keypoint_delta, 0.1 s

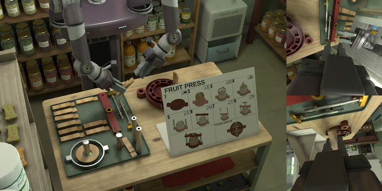R -91 1163 1251, 67 72 18, -31 5 95, 23. L -9 1104 1284, -64 72 -25, -69 -69 -21, 24. Base. Camera 2173, 0 69 72, 100 -1 0

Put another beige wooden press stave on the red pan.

R501501500495498524509496481 L498501500498497498497498498 B500500500
